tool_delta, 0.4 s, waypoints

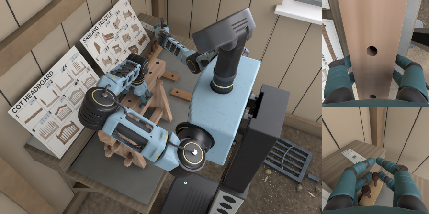R -2 1051 1400, -8 37 92, 100 0 8, 1, tips 19 -8 131, 19 9 131, -19 13 129, -19 -14 129. L -110 918 733, -10 99 4, 89 11 -44, 49, tips 19 33 130, 19 -32 131, -19 -33 131, -19 33 130. Base. Camera 1201, 0 80 60, 100 0 0

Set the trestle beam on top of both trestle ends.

R500500500500500500499t500500500i500500500m500484493r500516492 L500501511500500500485t500471491i500548477m500547477r500454479
